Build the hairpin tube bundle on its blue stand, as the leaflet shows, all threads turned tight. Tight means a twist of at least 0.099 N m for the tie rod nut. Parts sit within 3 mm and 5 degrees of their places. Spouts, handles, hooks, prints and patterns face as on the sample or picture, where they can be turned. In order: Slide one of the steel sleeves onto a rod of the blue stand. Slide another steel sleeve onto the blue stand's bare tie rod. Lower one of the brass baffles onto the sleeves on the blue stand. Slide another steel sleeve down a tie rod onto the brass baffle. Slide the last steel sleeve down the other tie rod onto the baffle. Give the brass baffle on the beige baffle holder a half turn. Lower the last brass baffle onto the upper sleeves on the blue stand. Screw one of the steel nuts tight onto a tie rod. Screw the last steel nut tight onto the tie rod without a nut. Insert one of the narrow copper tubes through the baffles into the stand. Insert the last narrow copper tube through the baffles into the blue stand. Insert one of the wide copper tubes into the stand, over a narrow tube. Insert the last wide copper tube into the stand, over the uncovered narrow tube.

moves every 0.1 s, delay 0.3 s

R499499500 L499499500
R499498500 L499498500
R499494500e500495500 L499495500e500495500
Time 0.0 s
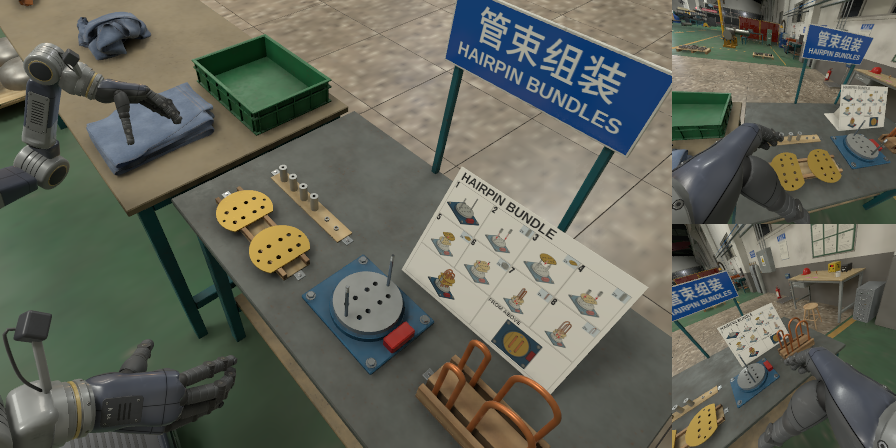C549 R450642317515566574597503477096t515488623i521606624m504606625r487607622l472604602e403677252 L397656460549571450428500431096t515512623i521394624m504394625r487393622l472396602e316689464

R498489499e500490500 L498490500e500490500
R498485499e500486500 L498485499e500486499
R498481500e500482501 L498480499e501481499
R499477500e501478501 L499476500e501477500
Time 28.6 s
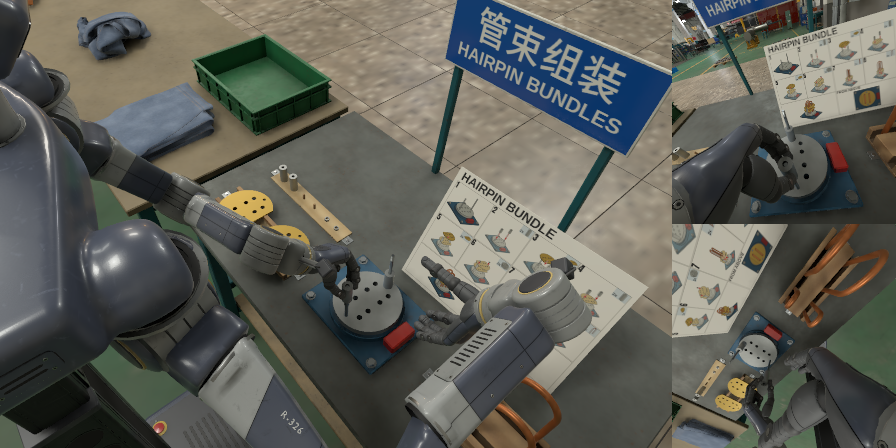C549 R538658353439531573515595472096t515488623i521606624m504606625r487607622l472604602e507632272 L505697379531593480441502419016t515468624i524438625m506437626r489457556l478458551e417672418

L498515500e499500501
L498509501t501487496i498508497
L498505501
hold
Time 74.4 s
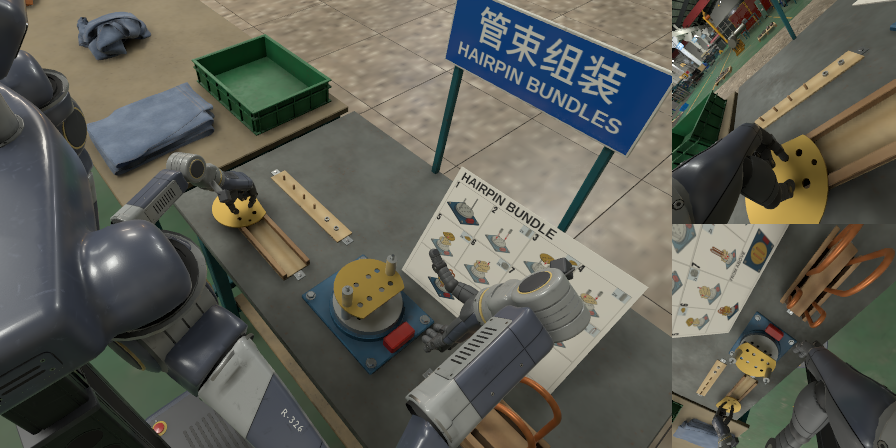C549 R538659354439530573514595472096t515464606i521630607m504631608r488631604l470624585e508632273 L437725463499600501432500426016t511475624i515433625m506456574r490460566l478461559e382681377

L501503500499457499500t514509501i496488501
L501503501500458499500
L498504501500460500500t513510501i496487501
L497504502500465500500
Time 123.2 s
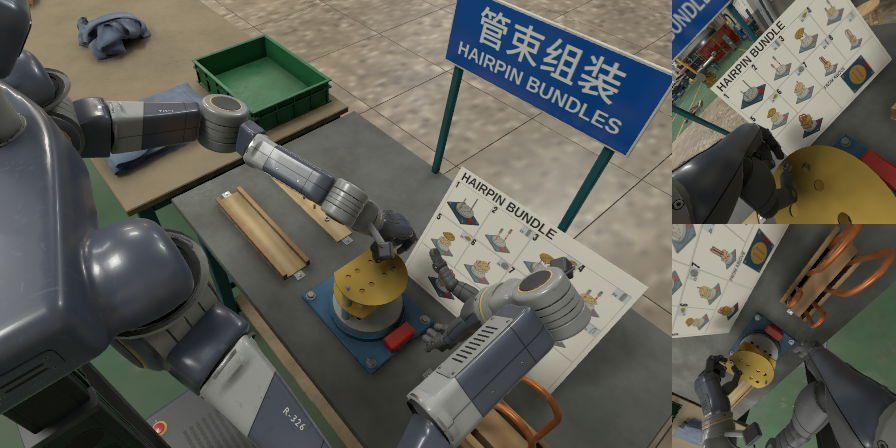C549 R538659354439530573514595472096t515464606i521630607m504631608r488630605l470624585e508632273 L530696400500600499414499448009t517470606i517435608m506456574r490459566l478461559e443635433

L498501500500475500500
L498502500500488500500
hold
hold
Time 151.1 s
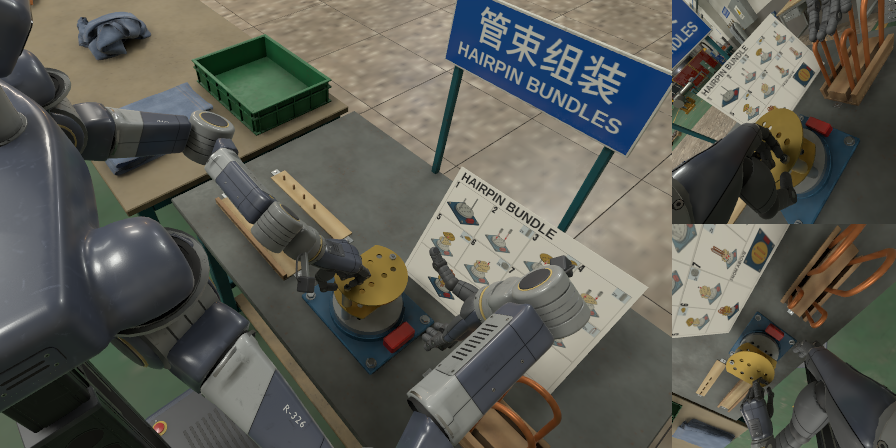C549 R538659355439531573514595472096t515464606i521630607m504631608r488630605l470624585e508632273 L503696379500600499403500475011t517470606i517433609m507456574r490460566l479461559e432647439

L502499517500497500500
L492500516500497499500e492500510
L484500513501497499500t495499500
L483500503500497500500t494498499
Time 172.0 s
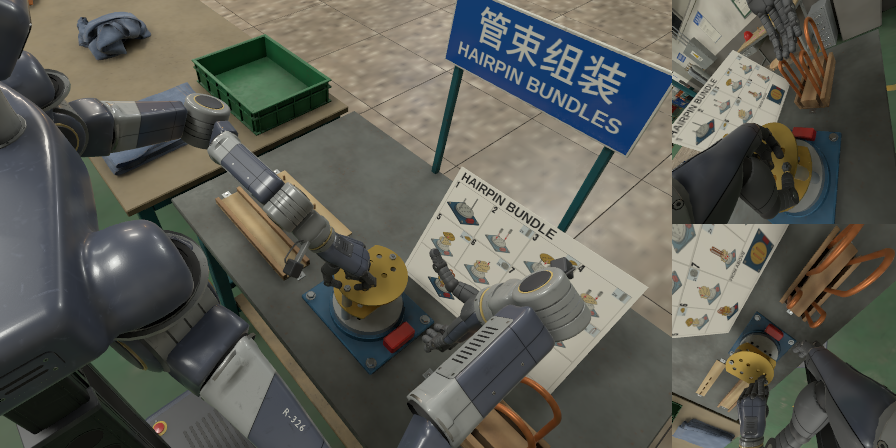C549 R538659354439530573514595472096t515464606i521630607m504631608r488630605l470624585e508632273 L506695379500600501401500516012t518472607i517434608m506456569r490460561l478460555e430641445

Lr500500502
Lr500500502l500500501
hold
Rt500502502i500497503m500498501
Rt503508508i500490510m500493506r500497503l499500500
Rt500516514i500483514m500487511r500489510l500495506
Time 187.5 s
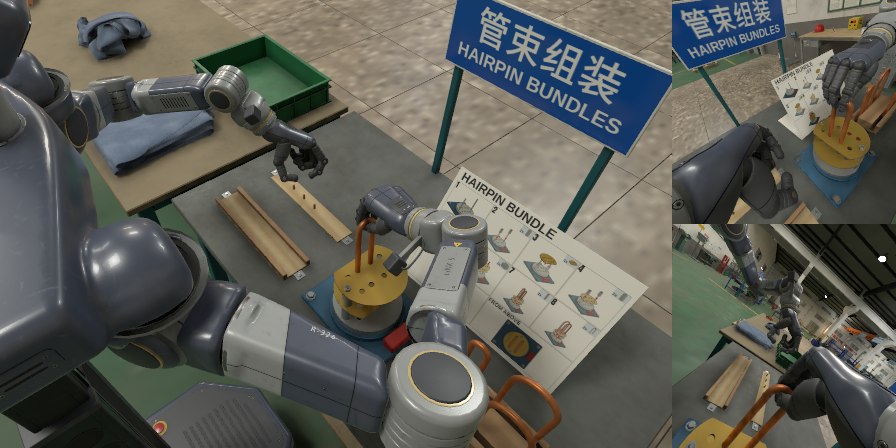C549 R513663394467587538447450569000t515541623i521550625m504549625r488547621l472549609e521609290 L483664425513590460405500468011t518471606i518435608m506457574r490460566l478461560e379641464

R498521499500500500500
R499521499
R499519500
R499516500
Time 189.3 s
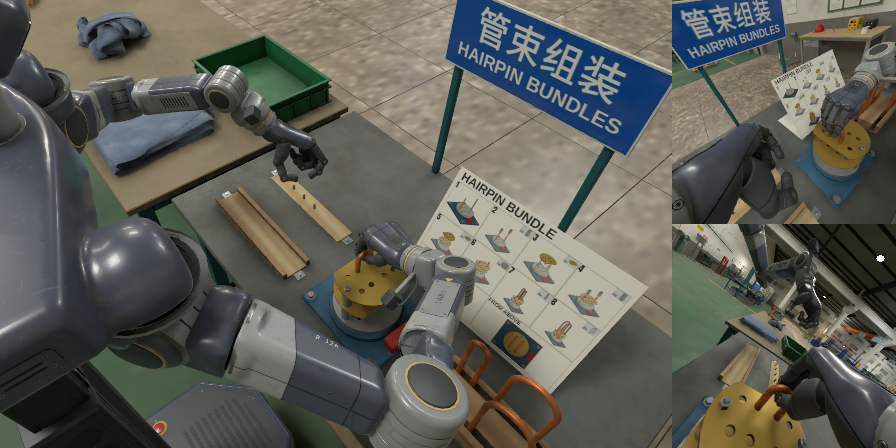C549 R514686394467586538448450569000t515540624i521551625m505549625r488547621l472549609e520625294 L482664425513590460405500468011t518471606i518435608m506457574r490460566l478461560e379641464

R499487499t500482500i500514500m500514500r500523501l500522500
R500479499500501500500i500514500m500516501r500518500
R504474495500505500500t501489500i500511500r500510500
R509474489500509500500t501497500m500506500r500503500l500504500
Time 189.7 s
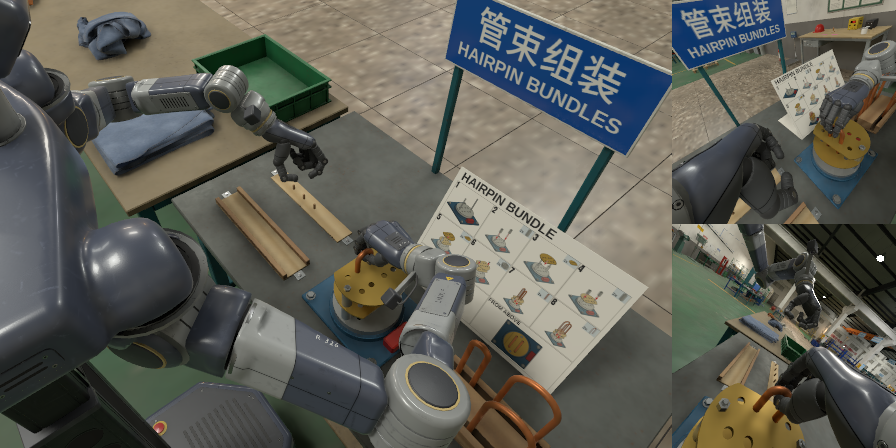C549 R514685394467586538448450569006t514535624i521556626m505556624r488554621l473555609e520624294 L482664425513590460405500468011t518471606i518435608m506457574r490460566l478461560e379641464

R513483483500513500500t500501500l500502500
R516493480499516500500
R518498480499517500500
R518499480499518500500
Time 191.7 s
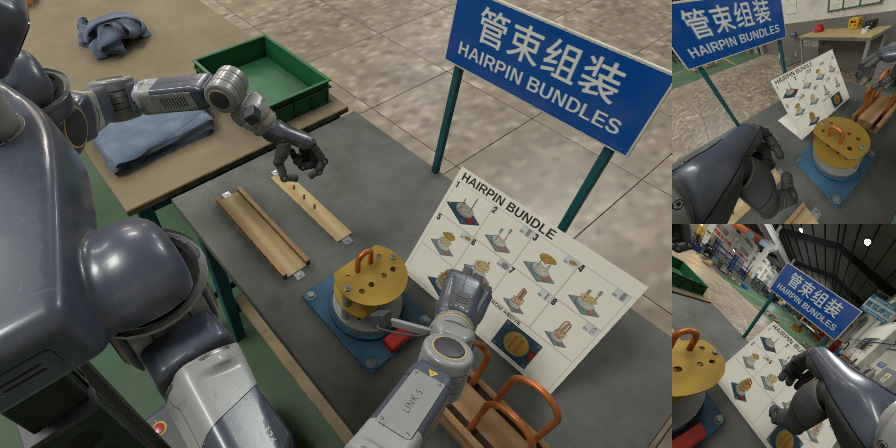C549 R552673358519589542541454579036t515521624i521572625m505572625r488572622l473575610e495610255 L483664425513590460405500468011t518471606i518435608m506457574r490460566l478461560e379641464

R516508483499516499500
R514508485499514499500
R511506489499511499500
R507504493499507500500
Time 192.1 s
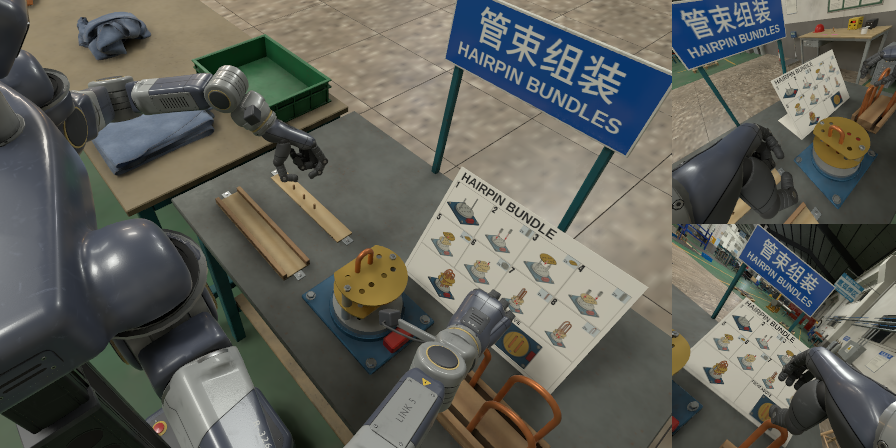C549 R561676350530589534560455565036t515521624i521572625m505572625r488572622l473575610e494611254 L483664425513590460405500468011t518471606i518435608m506457574r490460566l478461560e379641464

R502501497500504500500
hold
R498499500
hold
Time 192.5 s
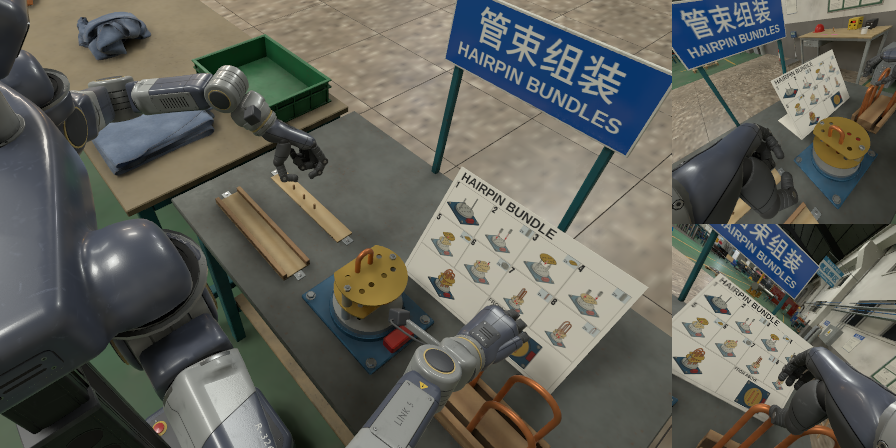C549 R567679345535589528570455555036t515521624i521572625m505572625r488572622l473575610e494613254 L483664425513590460405500468011t518471606i518435608m506457574r490460566l478461560e379641464

R499500500t500504500i500496500m499497500r500495500l500497500
R499507500t500505500i500495500m499496500r500494500l500496500
R499514501i500495500m500496500r500494500l500496500
R498517500t500504500i500495500m500496500r500494500l500496500
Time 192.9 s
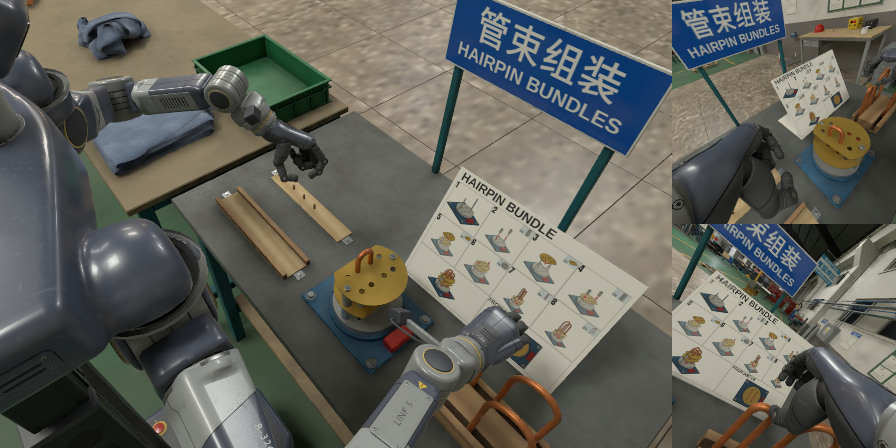C549 R567680344536589527571455554036t515521624i521572625m504572625r488572622l473575610e494614254 L482664425513590460405500468011t518471606i518435608m506457574r490460566l478461560e379641464

R498518500500499500500i500495500m500496500r500494500l500495500
R499517500t500503500i500495500m500496500r500494500l500495500
R498513500t500503500i500495500m500496500r500494500l500495500
R498506500t500504500i500495500m500496500r500494500l500494500
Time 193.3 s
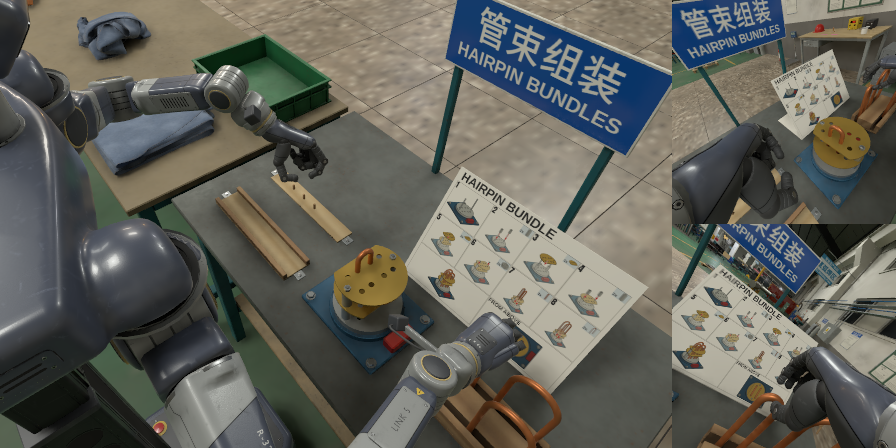C549 R567686344536589527571455554024t515527624i521565625m504567625r488564622l473569610e493620254 L483664425513590460405500468011t518471606i518435608m506457574r490460566l478461560e379641464

Rt500504500i500495500m500496500r500494500l500494500
Rt500504500i500495500m500496500r500494499l500494500
Rt500504500i500494500m500496500l500494500
Rt500504500i500494500m500496500l500494500
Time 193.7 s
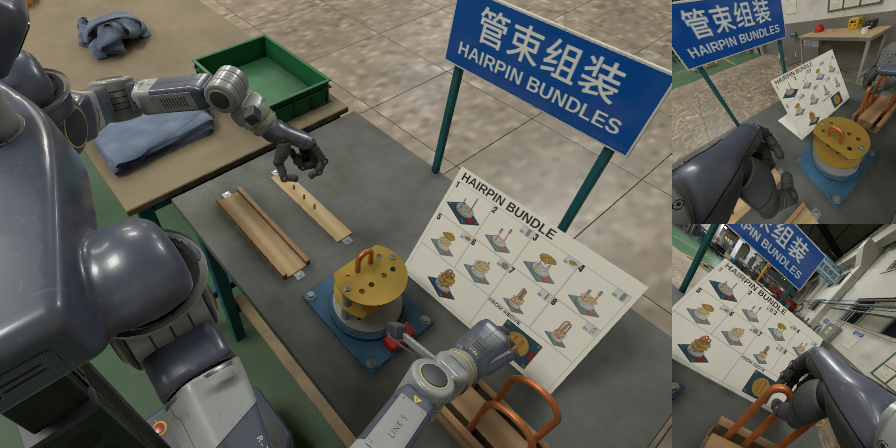C549 R567691345536589528571455554014t515531624i521559626m504561625r488556622l473562610e492626255 L483664425513590460405500468011t518471606i518435608m506457574r490460566l478461560e379641464

Rt500504500m500496500r500499500
Rt500504500m500495500
Rt500504500m500495500
Rt500501500i500498499m500498500r500499500l500498500
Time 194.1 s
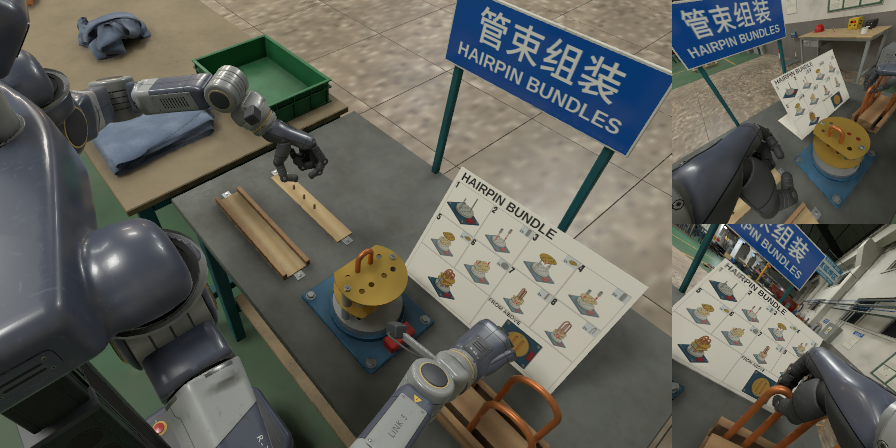C549 R567691345536589528571455554004t515535624i521552626m504556625r488551621l473555610e492626255 L483664425513590460405500468011t518471606i518435608m506457574r490460566l478461560e379641464

Rt500504499i500495499m500501500r500496500l500495500
Rt501508497i500493498m500501499
Rt501511496i499492497m500499499
Ri499493497
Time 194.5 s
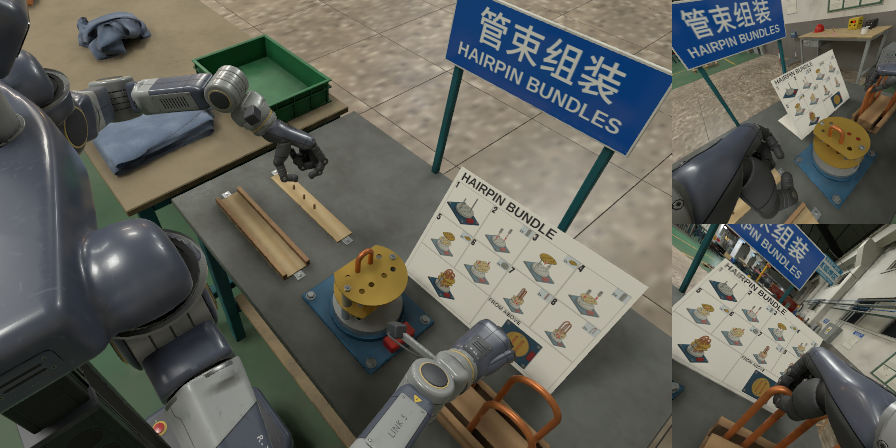C549 R567691345536589528571455554000t515537625i521551626m504552625r488550621l473552610e492626255 L483664425513590460405500468011t518471606i518435608m506457574r490460566l478461560e379641464

Ri499493497
R499496499m500499500
R499491499
R498485500t501506498i499495498
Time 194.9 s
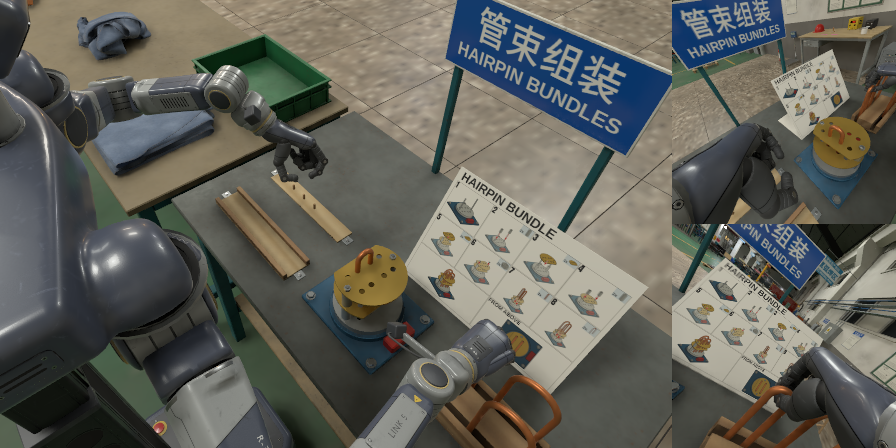C549 R567691345536589528571455554000t515539624i521549625m504551624r488547622l473549610e492626255 L483664425513590460405500468011t518471606i518435608m506457574r490460566l478461560e379641464

R498481501500499499500t501503500i499496499m500501501e507478500
R497476501500497499500t501504499e506472499
R495473502500494500500t502506498i499495498m500501500e504470499
R493474504500491500500t502508498i500494498e501472498
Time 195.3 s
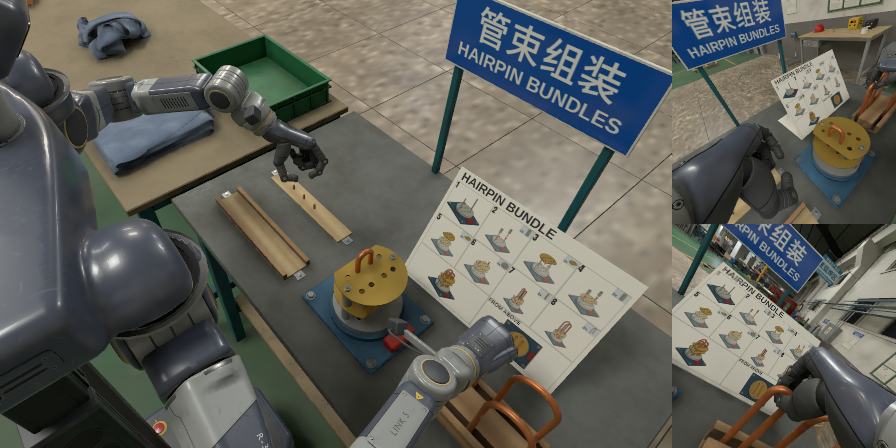C549 R567686345536589528571455554000t515539624i521550625m504551624r488547622l473549610e492623254 L483664425513590460405500468011t518471606i518435608m506457574r490460566l478461560e379641464

R491476505500488500500t502509497i500494498m500499499e500477499
R490479505500486500500t502510497i499493498
R489483506500484500500i499492497
R489486507500482500500i499492497
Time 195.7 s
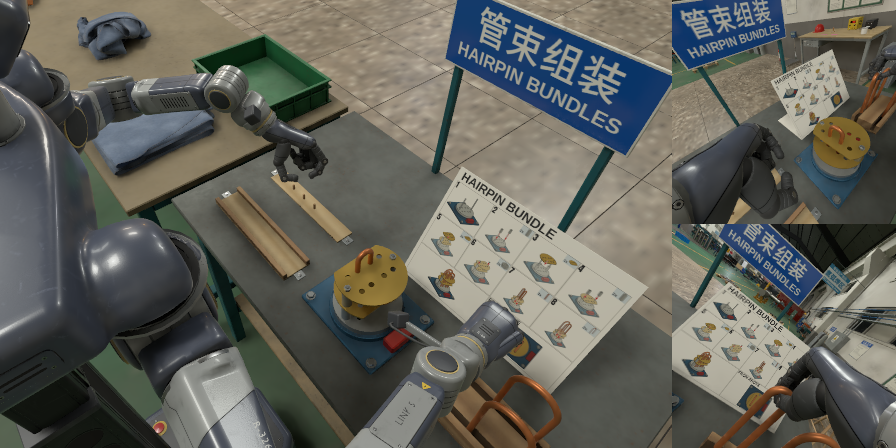C549 R565676346533589531564454562000t515539624i521550626m504552624r488547621l473549610e494610254 L483664425513590460405500468011t518471606i518435608m506457574r490460566l478461560e379640464

R488487507500481500500t502510497e502495502
R488487507500482500500
R488487508500482500500
R488487508500482500500
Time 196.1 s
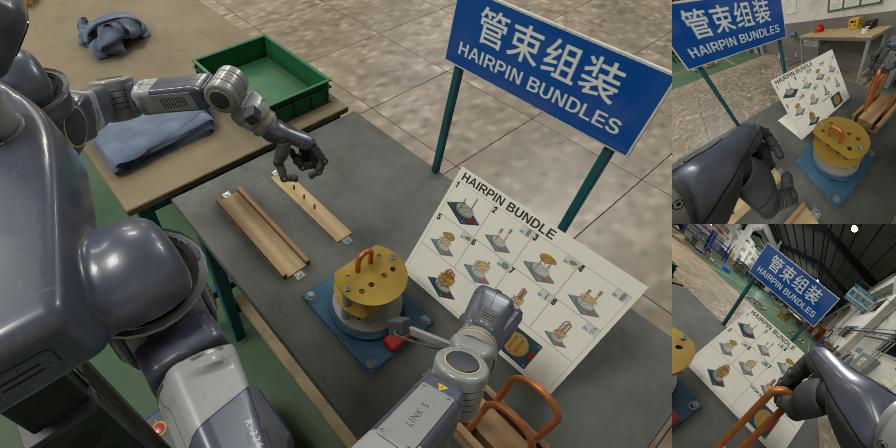C549 R560669349524589538546455576000t515539624i522550625m504551624r488547621l473549610e492606253 L483664425513590460405500468011t518471606i518435608m506457574r490460566l478461560e379640464

R488488507500482500500
R488487507500482500500
R488488508500481501500
R488488508500481501500t503511496
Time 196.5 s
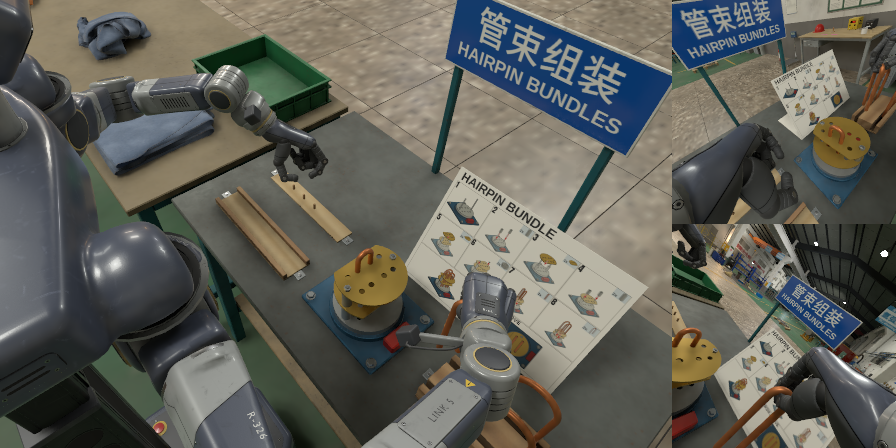C549 R555664353513589543524455586000t515539624i522550625m504551624r488547621l473549610e495604254 L483664425513590460405500468011t518471606i518435608m506457574r490460566l478461560e380641464

R488487509501482500500
R487487509500482500500
R487488509500482500500
R487488509500482500500
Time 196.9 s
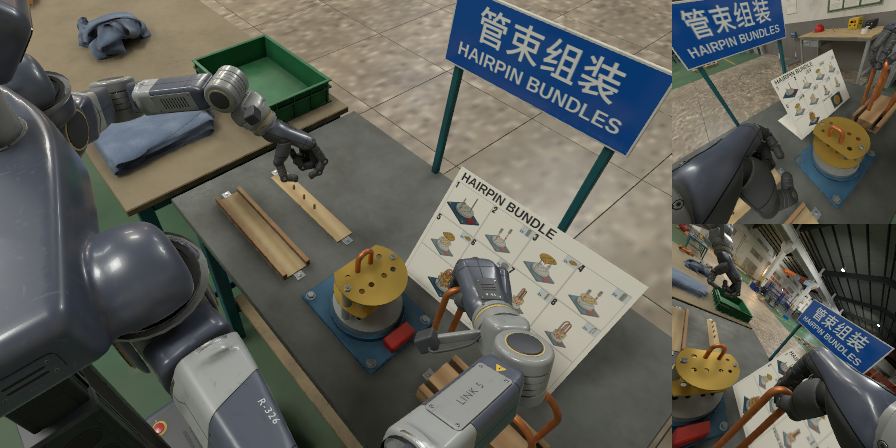C549 R550659356499589545499455589000t515539624i522550625m504551624r488547621l473549610e499602259 L483664425513590460405500468011t518471606i518435608m506457574r490460566l478461560e380641464

R486488511500482500500
R483489515500482500500
R480491520500483500500
R477493524500485500500
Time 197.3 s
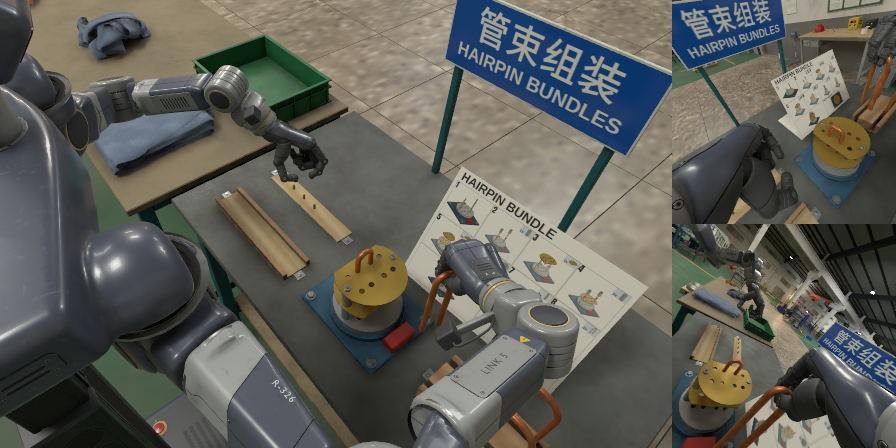C549 R544654360487589543474455585000t515539624i522550625m504551624r488547621l473549610e506602265 L483664425513590460405500468011t518471606i518435608m506457574r490460566l478461560e380641464

R474495527500487500500
R472498529500490500500
R473500530500493500500
R476501528500496500500
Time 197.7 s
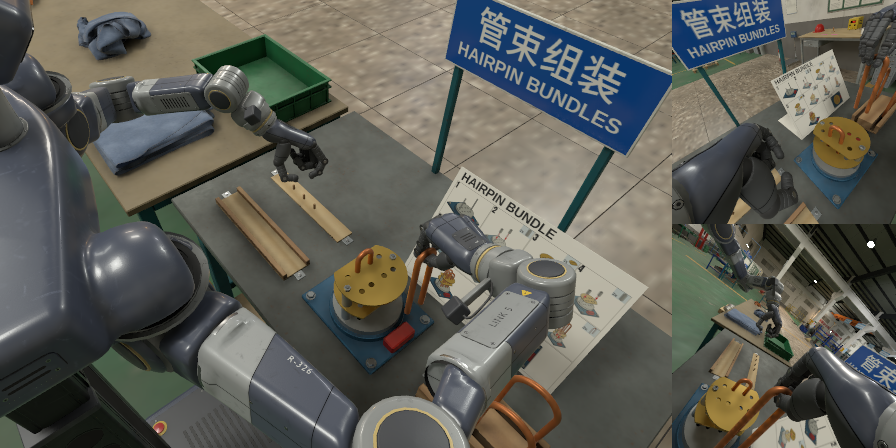C549 R535651369477589539454455576000t515539624i522550625m504551624r488547621l473549610e512601273 L483664425513590460405500468011t518471606i518435608m506457574r490460566l478461560e380641464

R479502524500497500500
R483502518
R488502513
R492501507
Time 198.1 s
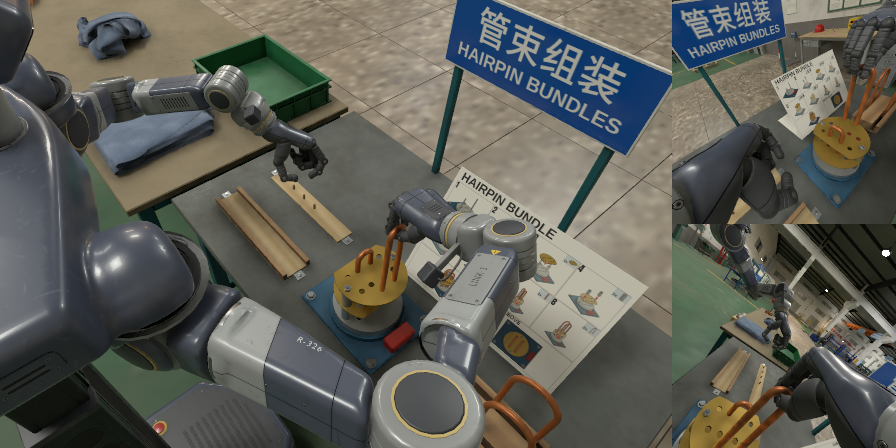C549 R524651382473589536447455571000t515539624i522550625m504551624r488547621l473549610e517601281 L482664425513590460405500468011t518471606i518435608m506457574r490460566l478461560e380641464

R495500504t504511497i499492497
R497499501
hold
hold
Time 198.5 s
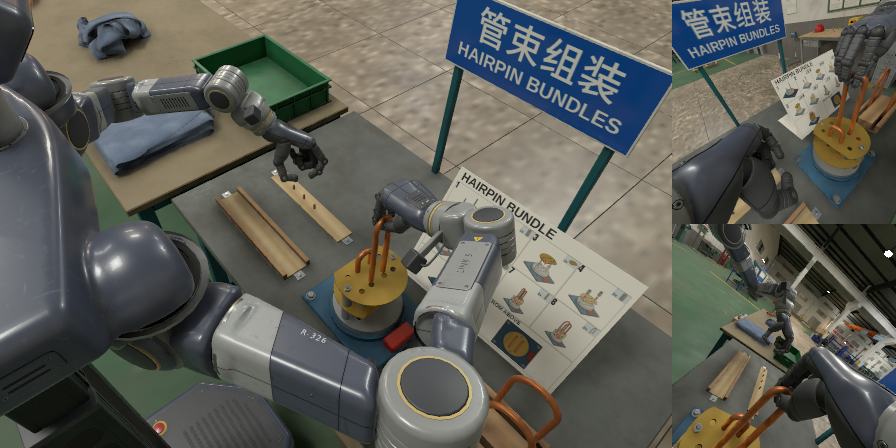C549 R519652387473589536446455571000t515539624i522550625m504551624r488547621l473549610e518601285 L482664425513590460405500468011t518471606i518435608m506457574r490460566l478461560e380641464

hold
R499500499
R499501499500502500500
R500501499500503500500
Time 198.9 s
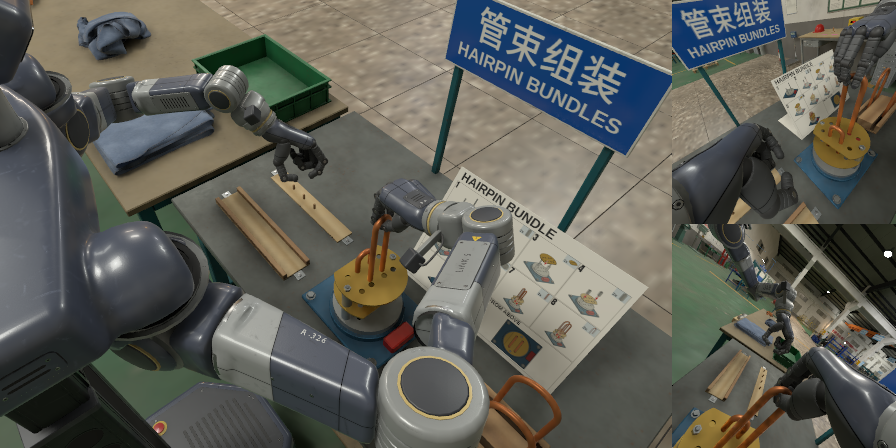C549 R519652387473589536446455571000t515539624i522550625m504551624r488547621l473549610e519601285 L482664425513590460405500468011t518471606i518435608m506457574r490460566l478461560e380641464

R500501499500503500500
R500501498500503500500
R500501498500503500500
R500501499500503500500
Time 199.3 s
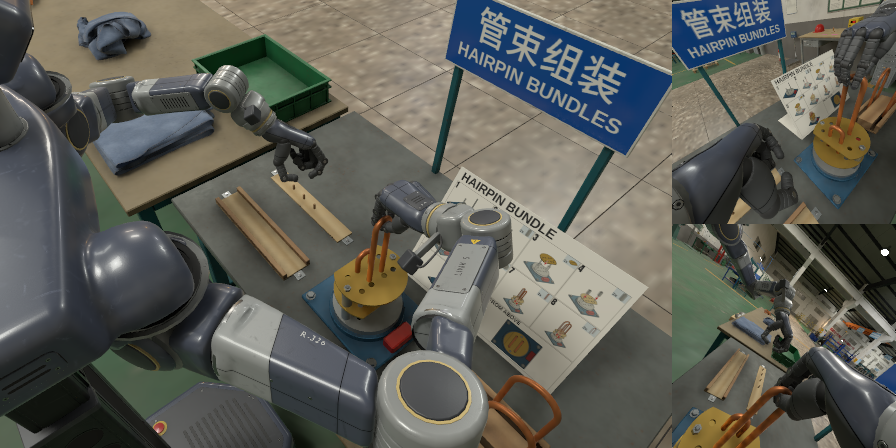C549 R520653387473589537448455573000t515539624i522550625m504551624r488547621l473549610e518602284 L483664425513590460405500468011t518471606i518435608m506457574r490460566l478461560e380641464

hold
R499500499500501499500
hold
hold
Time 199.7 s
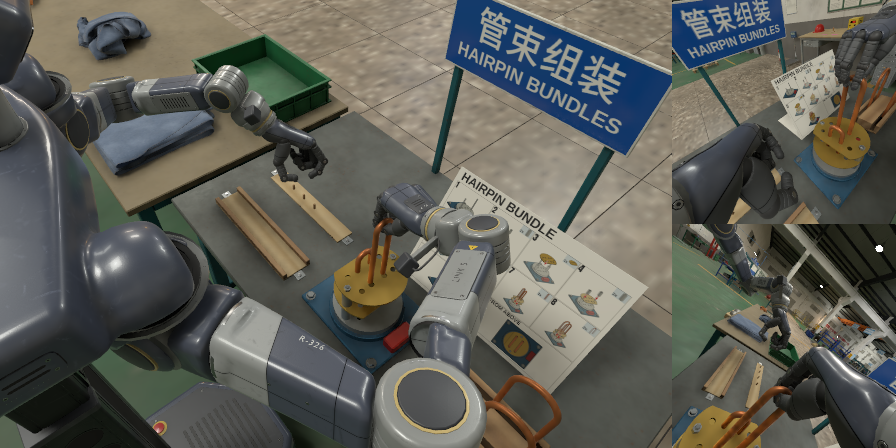C549 R520654387475589538451455575000t515539624i522550625m504551624r488547621l473549610e517602282 L483664425513590460405500468011t518471606i518435608m506457574r490460566l478461560e380641464

hold
hold
hold
hold
R499500499t505511496i498491497
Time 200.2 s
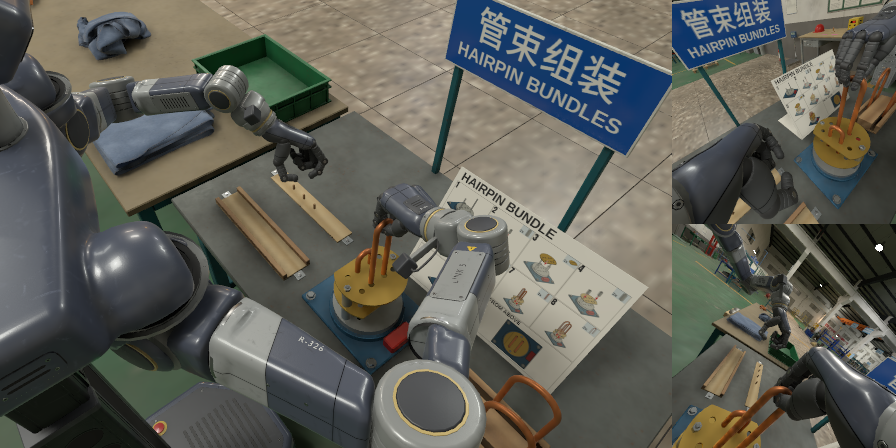C549 R520654387476589538451455575000t515539624i522550625m504551624r488547621l473549610e517602282 L483664425513590460405500468011t518471606i518435608m506457574r490460566l478461560e380641464

hold
R499501498500501500500
R499502498
R499503498
R499502499
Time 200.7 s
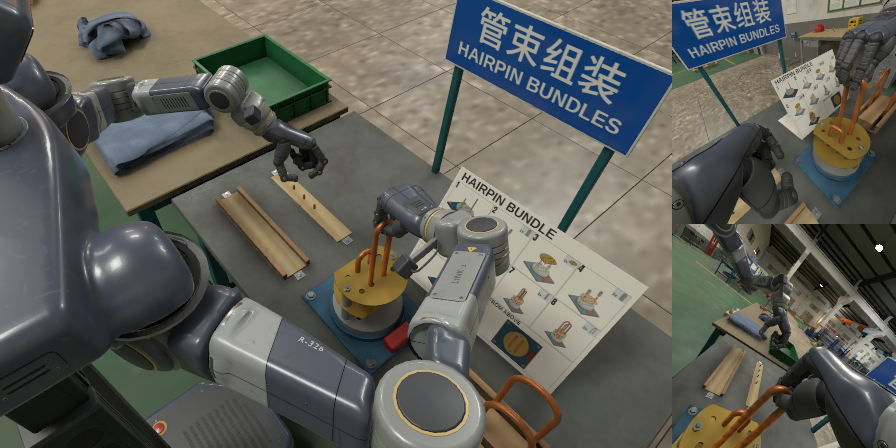C549 R520654386476589538452455575000t516539624i521550625m504551624r488547621l473549610e517602282 L483664425513590460405500468011t518471606i518435608m506457574r490460566l478461560e380641464

R499502499
R499503499
Rt500510497
R499500500i499492497
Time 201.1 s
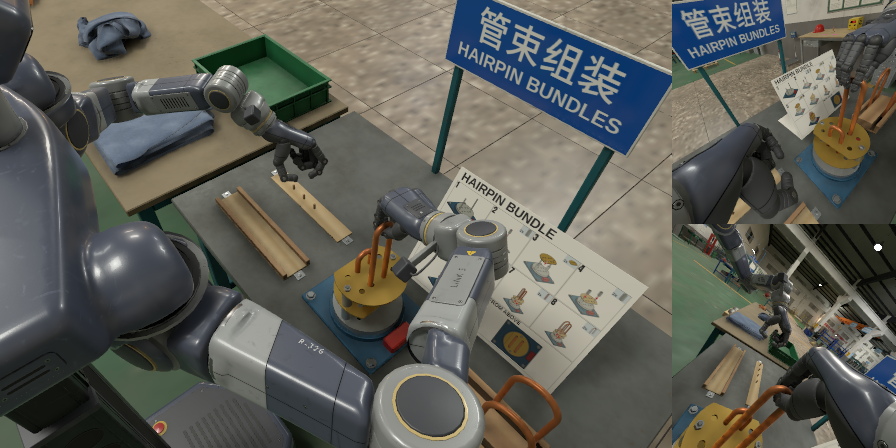C549 R520655386476589538452455575000t516540624i521550626m504551624r488547621l473549610e517603281 L482664425513590460405500468011t518471606i518435608m506457574r490460566l478461560e380641464

Rt501509497
Ri499491497
Rm500499500
hold
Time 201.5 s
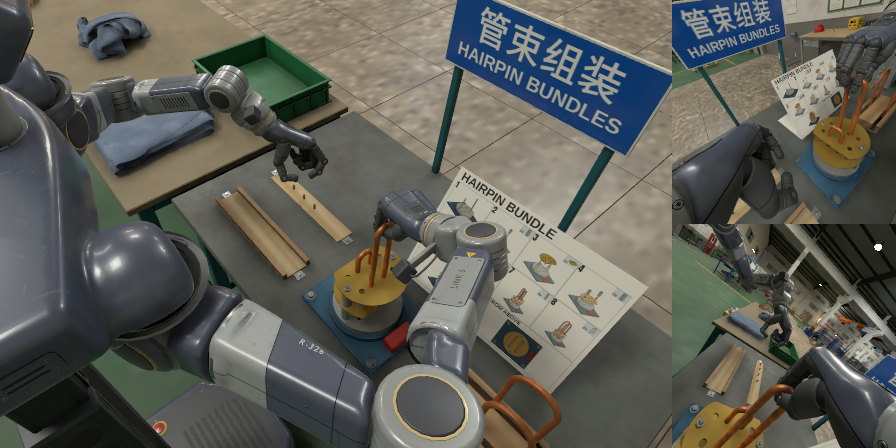C549 R521656386476589538452455575000t515541623i521550626m504551624r488547621l473549610e517603281 L483664425513590460405500468011t518471606i518435608m506457574r490460566l478461560e380641464

Rt503510497
hold
R499497499
hold
R498496500
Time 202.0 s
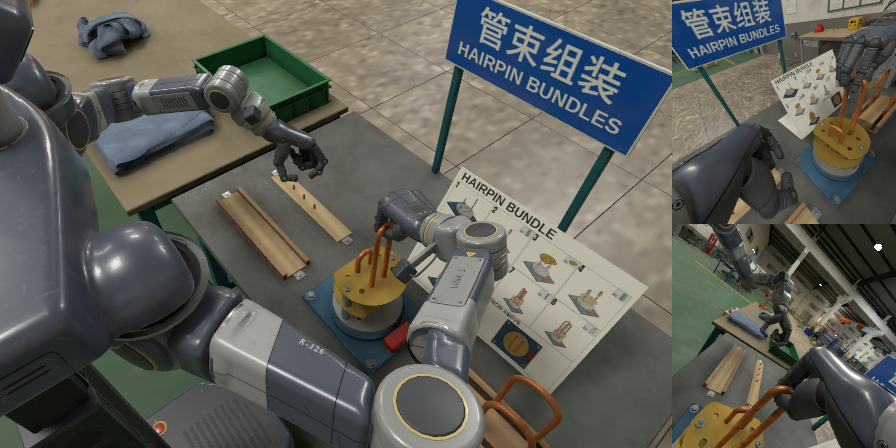C549 R521656386476589538452455575000t515540624i521549625m504550624r488547621l473549610e517603281 L483664425513590460405500468011t518471606i518435608m506457574r490460566l478461560e380641464

R498496500
R499496500
R499496499
hold
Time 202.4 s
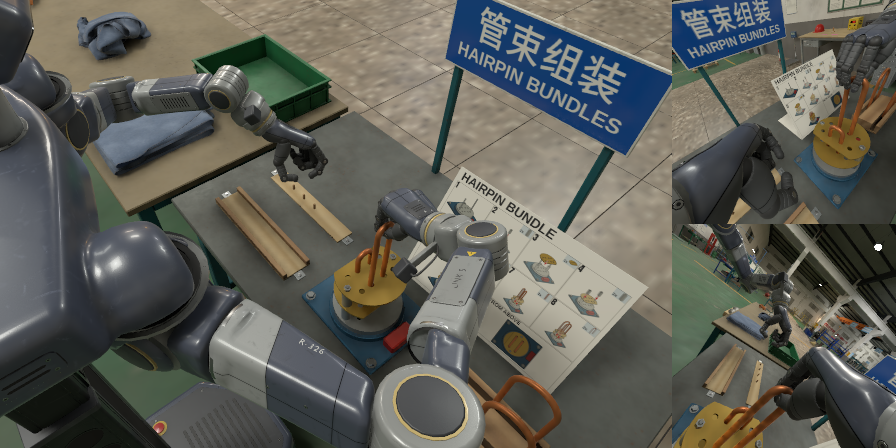C549 R520655386476589538452455575000t515540624i521549625m504550624r488547621l473549610e517603281 L483664425513590460405500468011t518471606i518435608m506457574r490460566l478461560e380641464

hold
hold
Rt504511496
hold
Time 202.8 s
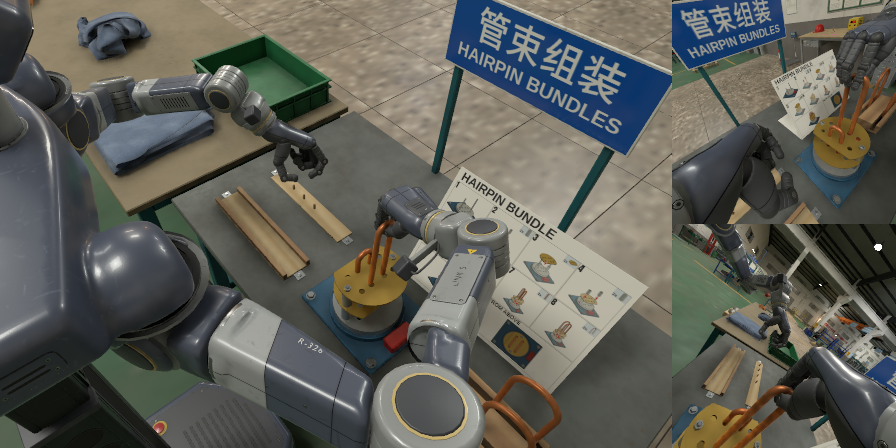C549 R521654386476589538452455575000t515540624i521549625m504550624r488547621l473549610e517602281 L483664425513590460405500468011t518471606i518435608m506457574r490460566l478461560e380641464

hold
hold
hold
R499499500500501500500
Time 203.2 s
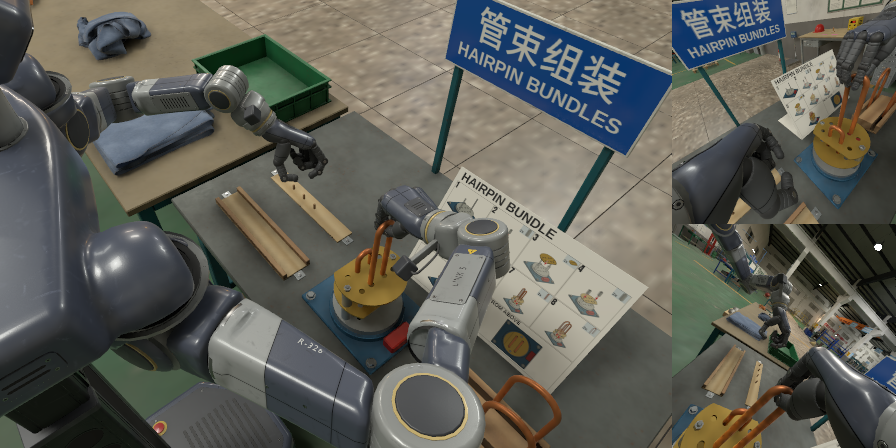C549 R521654386476589538452455575000t515540624i521549625m504550624r488547621l473549610e517602281 L483664425513590460405500468011t518471606i518435608m506457574r490460566l478461560e380641464

hold
R499499500500501500500
R500500500500502500500
R500500499500502500500
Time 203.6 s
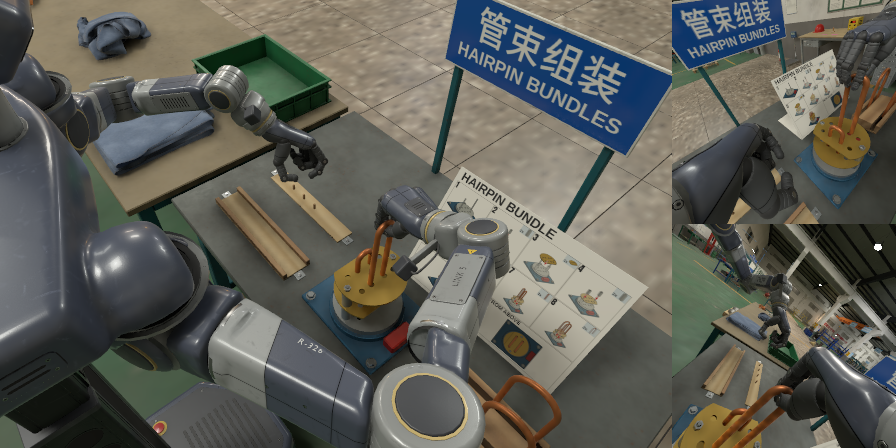C549 R521654386476589538453455576000t515540624i521549625m504550624r488547621l473549610e517602281 L483664425513590460405500468011t518471606i518435608m506457574r490460566l478461560e380641464

R500500499500502500500
hold
R499500500500501500500
Rt505511496
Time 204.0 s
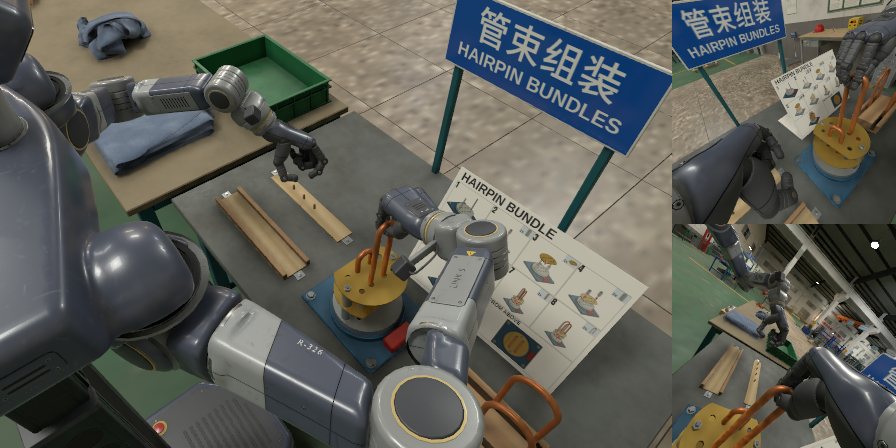C549 R521654386477589539454455577000t515540624i521549625m504550624r488547621l473549610e517602280 L483664425513590460405500468011t518471606i518435608m506457574r490460566l478461560e380641464

hold
hold
hold
hold
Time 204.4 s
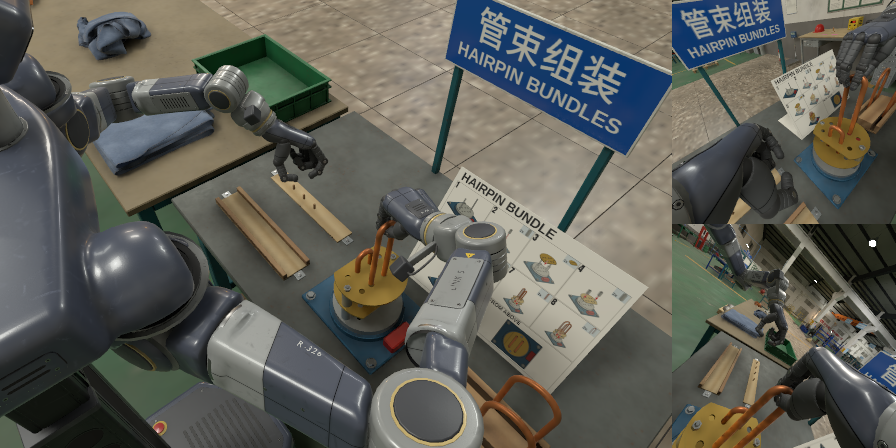C549 R521655386477589539456455577000t515540624i521549625m504550624r488547621l473549610e516602280 L483664425513590460405500468011t518471606i518435608m506457574r490460566l478461560e380641464

hold
hold
R499500500
R500500500500499500500
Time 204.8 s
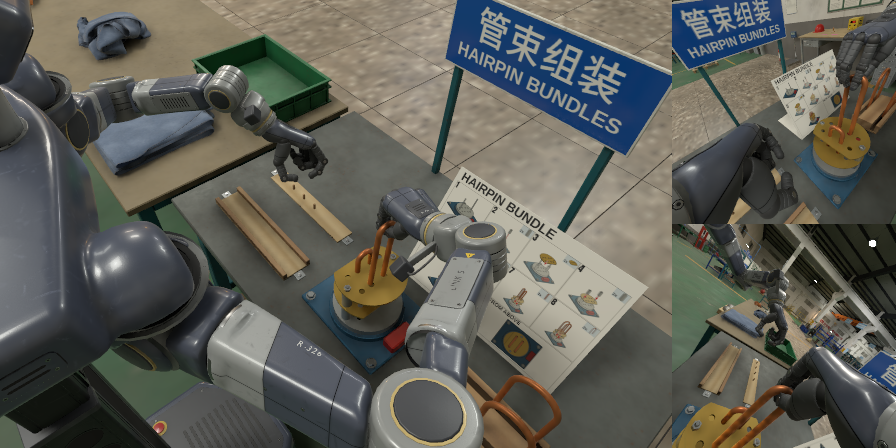C549 R521655386477589539456455577000t516540624i521549625m504550624r488547621l473549610e516602280 L483664425513590460405500468011t518471606i518435608m506457574r490460566l478461560e380641464

R500501500
R500502500
R500503500
R499503500
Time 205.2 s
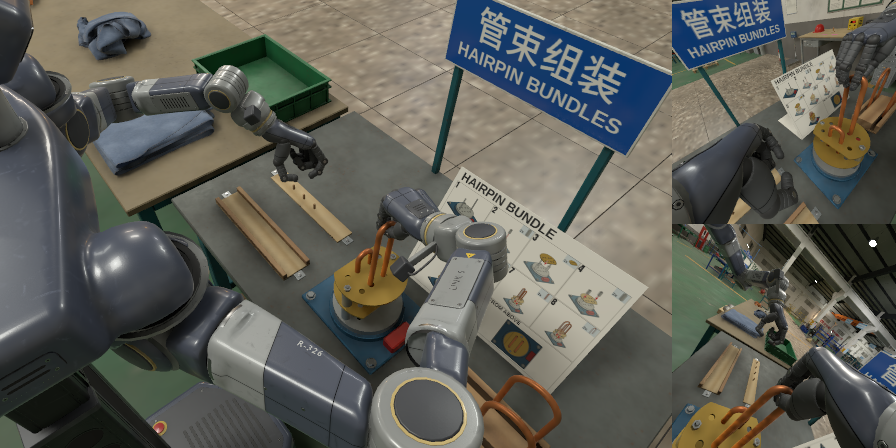C549 R522655386477589539455455577000t516540624i521549625m504550624r488547621l473549610e517602280 L482664425513590460405500468011t518471606i518435608m506457574r490460566l478461560e380641464

R499502499
R499501499
hold
R498500500
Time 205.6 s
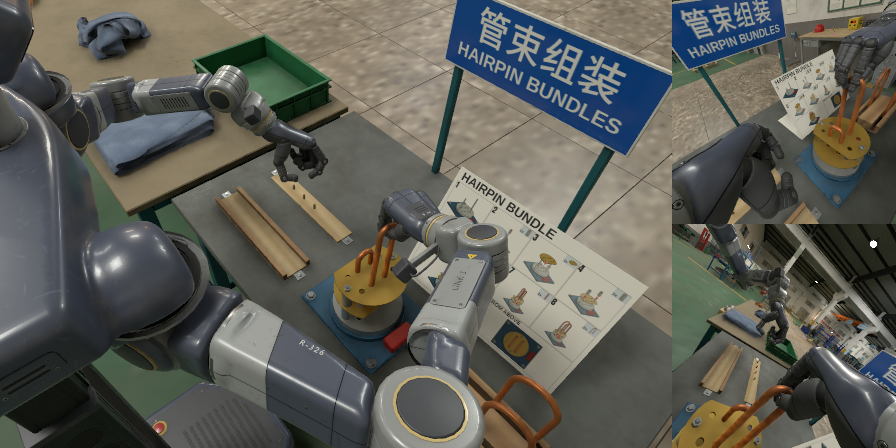C549 R522657387477589539455455577000t516540624i521549625m504550624r488547621l473549610e517603281 L483664425513590460405500468011t518471606i518435608m506457574r490460566l478461560e380641464

hold
hold
hold
R498504499500499499500
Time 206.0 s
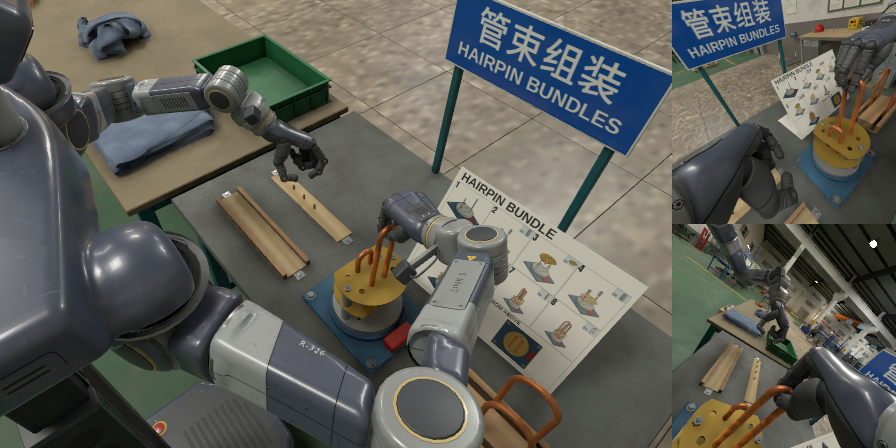C549 R522657386477589539455455577000t516540624i521549625m504550624r488547621l473549610e517604281 L483664425513590460405500468011t518471606i518435608m506457574r490460566l478461560e380641464

R496509499500499498500
R495513499500499497500
R496514499
R496517500500500498500
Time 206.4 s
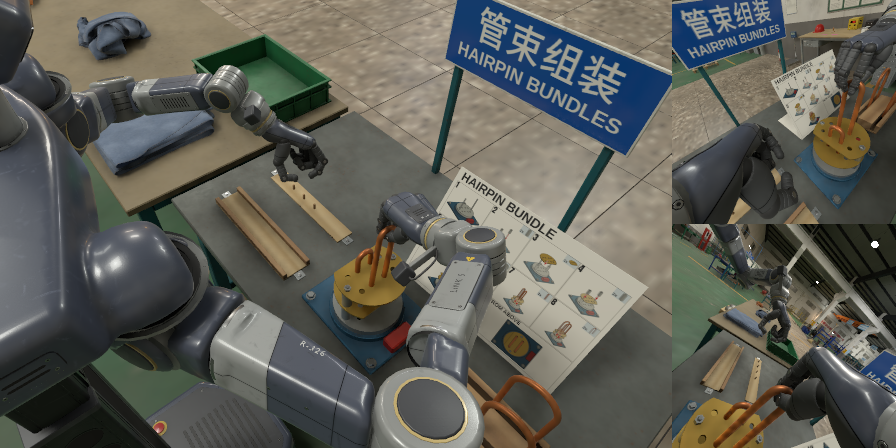C549 R522659386477589539454455577000t516540624i521549625m504550624r488547621l473549610e517604281 L482664425513590460405500468011t518471606i518435608m506457574r490460566l478461560e380641464

R497520500
R498521500
R498521499
R499521499
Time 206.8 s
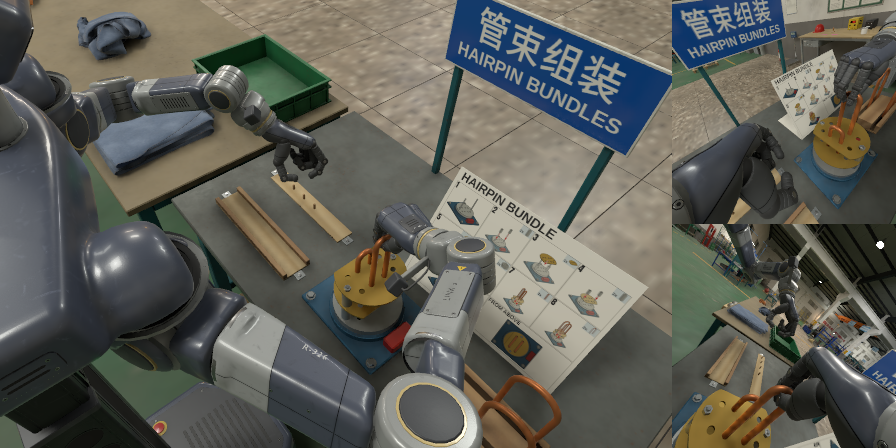C549 R520666386480590539452457576000t516540624i521549625m504550624r488547621l473549610e517608281 L482664425513590460405500468011t518471606i518435608m506457574r490460566l478461560e380641464

R499521500
R498518500
R499515500
R499514499
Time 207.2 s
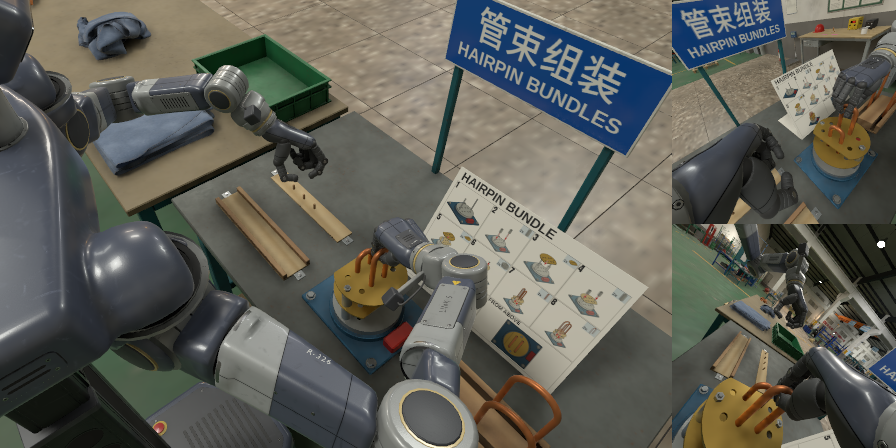C549 R520676386480590539452457576000t516540624i521549625m504550624r488547621l473549610e518614282 L483664425513590460405500468011t518471606i518435608m506457574r490460566l478461560e380641464

R499513499
R499511499
R499509500
R499504500
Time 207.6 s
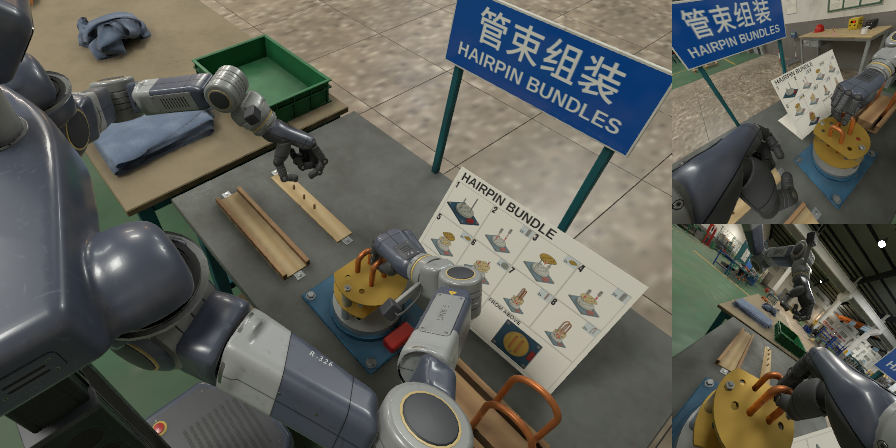C549 R520683386480590539452457576000t516540624i521549625m504550624r488547621l473549610e518619283 L482664425513590460405500468011t518471606i518435608m506457574r490460566l478461560e380641464

hold
hold
hold
Rt504509497i499494498
